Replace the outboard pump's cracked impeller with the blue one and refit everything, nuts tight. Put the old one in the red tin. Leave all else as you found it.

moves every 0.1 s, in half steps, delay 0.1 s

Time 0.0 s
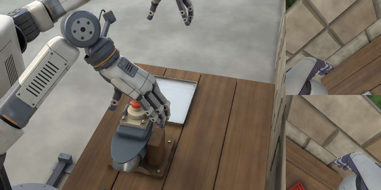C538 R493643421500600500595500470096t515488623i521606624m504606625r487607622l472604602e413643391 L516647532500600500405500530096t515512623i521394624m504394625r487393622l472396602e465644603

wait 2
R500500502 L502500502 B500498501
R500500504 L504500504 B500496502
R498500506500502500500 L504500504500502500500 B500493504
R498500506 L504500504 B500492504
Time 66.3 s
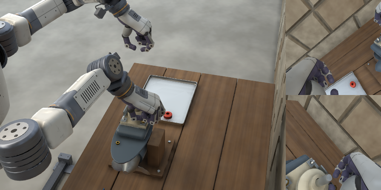C538 R497698472500600501600500502006t524531607i518561608m507543574r490541566l479539560e434647396 L492679538500600500405500530005t517468606i518439608m506457575r490460566l479461560e428664610

R462504475t495502499i500500501
R471502516t497502499
R493498547t499500500e515488537
R523498542t499500500i500500499
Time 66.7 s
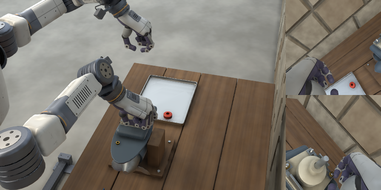C538 R493699471500600501600500500006t518533606i517566610m507543574r490541566l479539560e434645395 L492679537500600501405500530005t517468606i518439608m506457575r490460566l479461560e428664610

R538502521i501495497
R530500478
R509500453
R481502457
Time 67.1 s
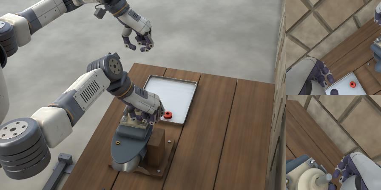C538 R497698471499600500600501501008t520529607i518561607m507543574r490541566l479539560e434646395 L492679538500600500405500530005t517468606i518439608m506457575r490460566l479461560e428664610

R463502481t497504499
R470500524
R494498551
R523500542
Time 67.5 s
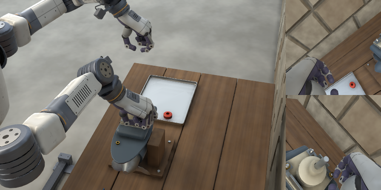C538 R493698472500600501600500500006t517533606i517566609m507543574r490541566l479539560e434645395 L492679537500600500405500530005t517468606i518439608m506457575r490460566l479461560e428664610

R537504519
R530500476t501500500
R509500453
R481502457
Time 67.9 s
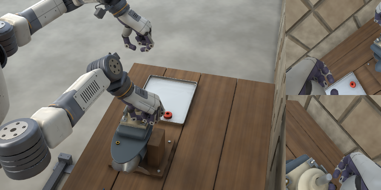C538 R497698472500600501600500501005t525532607i518561607m507543574r490541566l479539560e434646396 L492679538500600500405500530005t517468606i518439608m506457575r490460566l479461560e428664610

R462502475t495500499
R471500512t495501499
R493500545
R523500544t499500500
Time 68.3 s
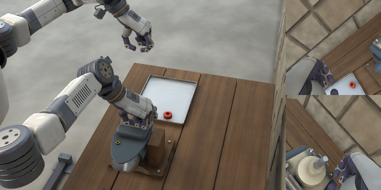C538 R492698469500600500600500499005t518533606i518562607m507543574r490541566l479539560e433645393 L492679537500600501405500530005t517468606i518439608m506457575r490460566l479461560e428664610

R537502537i500500501
R524500526i499504502
R503498518i498509503
R493502492i500502500
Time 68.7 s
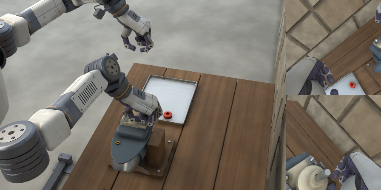C538 R496699474500600500600500501005t518532606i518561608m507543574r490541566l479539560e435646396 L492680539500600500405500530005t517468606i518439608m506457575r490460566l479461560e428664610

hold
hold
hold
hold
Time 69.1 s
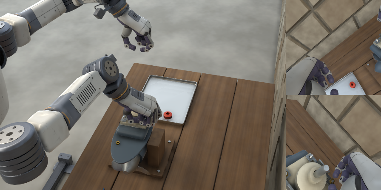C538 R495699471500600501600500501005t518532606i518562608m507543574r490541566l479539560e434646396 L492679537500600500405500530005t517468606i518439608m506457575r490460566l479461560e428664610

hold
R498500498
hold
hold
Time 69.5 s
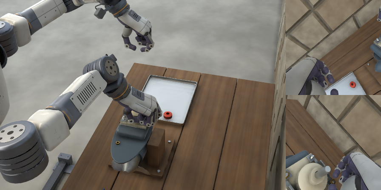C538 R495699471500600500600500501005t518532606i518562608m507543574r490541566l479539560e434646395 L492679538500600500405500530005t517468606i518439608m506457575r490460566l479461560e428664610

hold
R502500500500492500500
R502500500500484500500
R500500500500478500500
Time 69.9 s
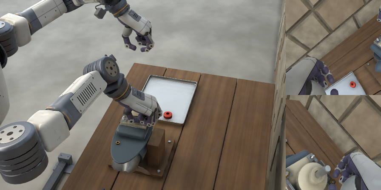C538 R495699472500600500600500507005t518532606i518562608m507543574r490541566l479539560e434646394 L492679538500600500405500530005t517468606i518439608m506457575r490460566l479461560e428664610

R500498500500474500500
R502498500500476500500
R502500502500482500500
R500500500500490500500
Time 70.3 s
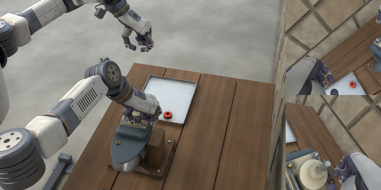C538 R495698472500600500597500523005t518532606i518562608m507543574r490541566l479539560e433648392 L492679538500600500405500530005t517468606i518439608m506457575r490460566l479461560e428664610

R500500500
hold
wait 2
Rt500505500i500495500
hold
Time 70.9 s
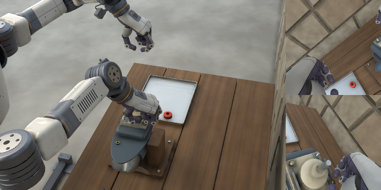C538 R495698472500600500597500525005t518532606i518562608m507543574r490541566l479539560e433648391 L492679538500600500405500530005t517468606i518439608m506457575r490460566l479461560e428664610

hold
Rt500498500i501495500
R502500500i501495500
Rt500500499i500499499
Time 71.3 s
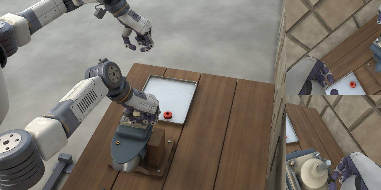C538 R496698472500600500597500525001t518534607i519556608m507543574r490541566l479539560e433648392 L492679538500600500405500530005t517468606i518439608m506457575r490460566l479461560e428664610

Rt500504498i500497497m500500498r500500498l500501498
Rm500500497r500500497l500500497
Rt501505498i501496498m500500497
Ri501495498m500500497r500500497l500500497
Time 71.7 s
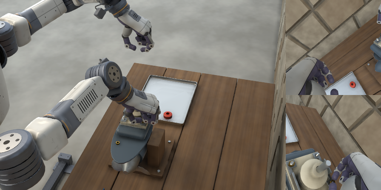C538 R496698472500600500597500525000t517535606i519556608m507543571r490541564l479539557e433648392 L492679538500600500405500530005t517468606i518439608m506457575r490460566l479461560e428664610

Rt501505498i501494497m500500497r500500497
Rt500506498i501493497m500500497l501501498
Ri501493496m500500497r500500497l501501498
Rt501508497i502492496m500500497
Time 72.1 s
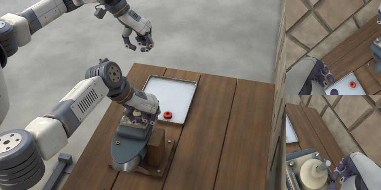C538 R496698472500600500597500525000t517535606i519556608m507543568r490541561l479540555e433648392 L492679538500600500405500530005t517468606i518439608m506457575r490460566l479461560e428664610

R500500500
R500498500t501509496i502491495m500501498r499501498l500501498
R500496500
R500496500500498500500m500501498r500501498
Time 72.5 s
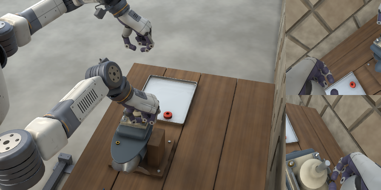C538 R496698472499600500597501525000t518535607i520556608m507544565r490541558l479541552e433648392 L492679538500600500405500530005t517468606i518439608m506457575r490460566l479461560e428664610

R500496502500496500500m500501498r500501498l500501499
R500496502500494500500
R500496500500494500500
R500496500500494500500t501510494i501490494r500501499
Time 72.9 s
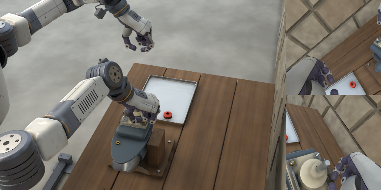C538 R496697472499600500596501528000t517535607i520555608m507545563r490542556l478542551e433648391 L492679538500600500405500530005t517468606i518439608m506457575r490460566l479461560e428664610

R500498500500492500500
R500500500500492500500
R500500500500494500500
R498500500500496500500
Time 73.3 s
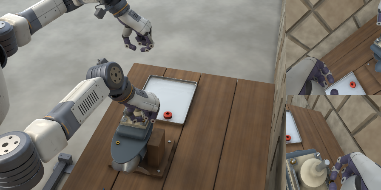C538 R496697472499600500594501533000t517536607i522555608m507545563r490543556l478542551e432648390 L492679538500600500405500530005t517468606i518439608m506457575r490460566l479461560e428664610

hold
hold
R500496502
R500494502
